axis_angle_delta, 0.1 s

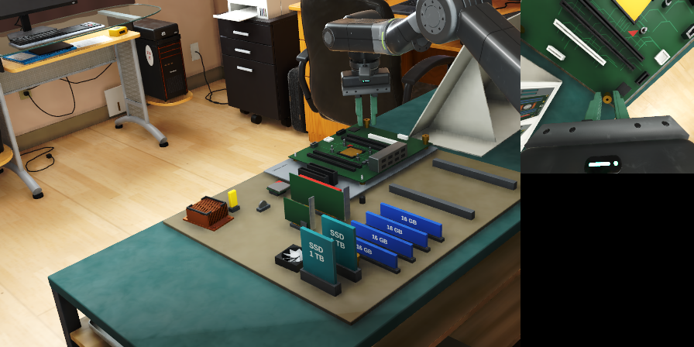R 770 -235 48, 0 0 -100, 72 70 0, 21. Base. Camera -230 970 670, 69 -58 -43, -68 -73 -10

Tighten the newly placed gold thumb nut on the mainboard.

position: 0.0 0.0 0.0; rotation: 0.08 0.11 0.99 0.5; gripper: 0.0
base: 0.0 0.0 0.0
